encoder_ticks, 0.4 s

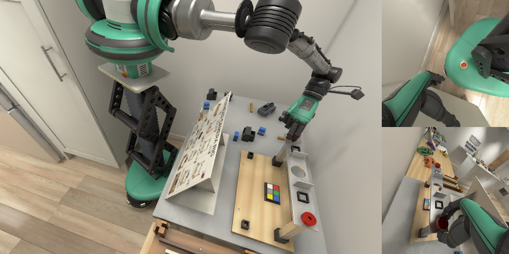R joints 18 100 -53 77 95 -94 164, 163 -675 1017, -1 -5 -100, -100 7 0, 36, tips 14 21 124, 24 72 125, 7 71 125, -10 42 60, -22 41 54. L joints 0 8 -4 20 32 -26 -38, 70 270 516, -64 5 -76, -74 23 64, 96, tips 15 12 123, 21 -106 124, 4 -106 125, -13 -107 122, -28 -104 102. Torso joints 411. Base. Camera -420 -652 1484, 54 44 -72, 65 -76 3
2254,3190,1448,2927,3130,979,3913,36,14,21,124,24,72,125,7,71,125,-10,42,60,-22,41,54,2047,2140,2000,2277,2415,1748,1615,96,15,12,123,21,-106,124,4,-106,125,-13,-107,122,-28,-104,102,411,0,0,2048

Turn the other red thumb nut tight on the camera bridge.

2239,3305,1381,3123,3006,1162,3742,35,15,21,124,24,73,125,7,71,125,-10,40,65,-22,40,59,2048,2140,2001,2276,2416,1749,1613,96,15,12,123,21,-106,124,4,-106,125,-13,-107,122,-28,-104,102,411,0,0,2048
